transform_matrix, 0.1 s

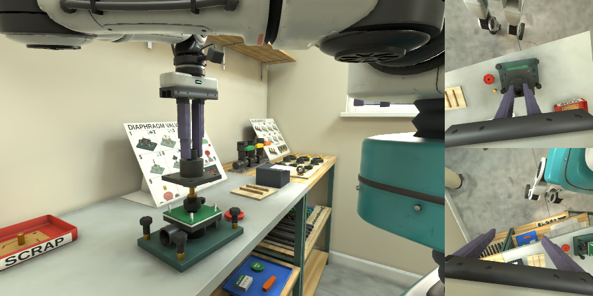R 322 -279 1149, 0 0 -100, 0 100 0, 128. L 426 246 1030, 0 0 -100, -33 94 0, 24. Base. Camera -71 461 1113, 85 -51 -13, -51 -86 0
right matrix: -1.000 0.000 -0.002 0.322 0.000 1.000 0.001 -0.279 0.002 0.001 -1.000 1.149; gripper: 0.128
left matrix: -0.944 -0.330 0.005 0.426 -0.330 0.944 -0.001 0.246 -0.004 -0.002 -1.000 1.030; gripper: 0.024
base: 0.000 0.000 0.000

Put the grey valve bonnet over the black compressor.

right matrix: -1.000 0.000 0.000 0.322 0.000 1.000 0.001 -0.280 0.000 0.001 -1.000 1.150
left matrix: -0.944 -0.329 0.005 0.426 -0.329 0.944 -0.001 0.246 -0.004 -0.003 -1.000 1.011; gripper: 0.014
